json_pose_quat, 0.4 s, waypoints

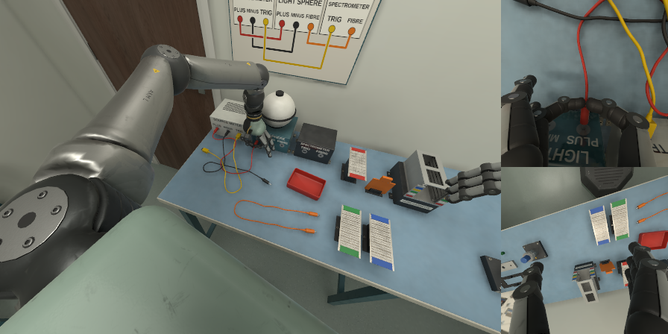R 496 -260 1170, 0 0 -100, 0 100 0, 126, tips 0 -75 145, 23 74 147, 0 74 147, -23 74 147. L 616 344 890, -7 -8 -99, -18 98 -6, 0, tips 0 11 129, 23 -79 145, 0 -6 131, -23 -79 145. Base. Head 33 51. Camera 119 42 1476, 52 34 -78, 55 -84 0
{"right": {"position": [0.496, -0.260, 1.170], "rotation": [0.001, 0.000, -1.000, 0.000], "gripper": 0.126, "thumb": [0.000, -0.075, 0.145], "index": [0.023, 0.074, 0.147], "middle": [0.000, 0.074, 0.147], "ring": [-0.023, 0.074, 0.147]}, "left": {"position": [0.616, 0.344, 0.890], "rotation": [0.036, 0.091, -0.995, 0.036], "gripper": 0.000, "thumb": [0.000, 0.011, 0.129], "index": [0.023, -0.079, 0.145], "middle": [0.000, -0.006, 0.131], "ring": [-0.023, -0.079, 0.145]}, "base": [0.000, 0.000, 0.000], "head": [0.577, 0.893]}

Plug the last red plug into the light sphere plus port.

{"right": {"position": [0.495, -0.260, 1.170]}, "left": {"position": [0.620, 0.345, 0.889], "rotation": [0.036, 0.092, -0.995, 0.035], "thumb": [0.000, 0.004, 0.125], "index": [0.023, -0.078, 0.145], "middle": [0.000, 0.006, 0.123], "ring": [-0.023, -0.078, 0.145]}}
